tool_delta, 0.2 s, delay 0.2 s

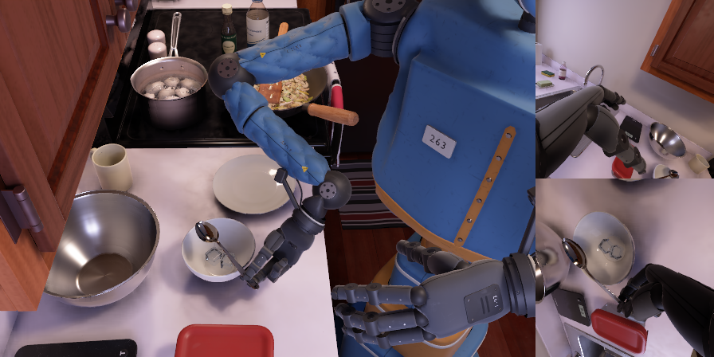R -32 817 553, -67 15 -72, -8 96 27, 0, tips 17 40 123, 24 54 124, 6 53 124, -14 43 56. L 128 504 342, -64 49 59, 71 9 70, 96, tips 17 13 122, 29 -106 124, 6 -107 125, -18 -107 121. Camera 909, 0 71 70, 100 0 0

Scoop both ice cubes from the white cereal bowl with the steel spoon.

R502469507503504525500t503523490i499483492m500493497r500500500 L500500500
